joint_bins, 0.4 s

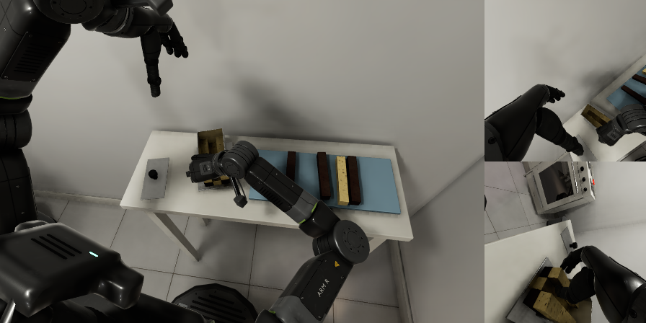R joints 77 27 -62 106 85 -65 -57, 474 39 59, 48 25 -84, -46 89 1, 32, tips 15 23 125, 23 70 125, 6 70 125, -10 39 64, -21 39 59. L joints 144 12 -78 65 92 -106 54, 474 36 441, 0 0 -100, -100 0 0, 96, tips 15 12 123, 21 -106 124, 4 -106 125, -13 -107 122, -28 -104 102. Torso joints 206. Base. Camera 115 -240 742, 52 22 -83, 28 -96 -8

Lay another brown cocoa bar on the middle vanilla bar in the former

134 155 145 146 147 115 132 80 128 129 128 128 128 128 128 127 128 128 129 129 128 128 128 128 128 128 128 128 128 128 255 128 128 128 128 128 128 128 128 128 128 128 128 128 128 128 128 128 128 128
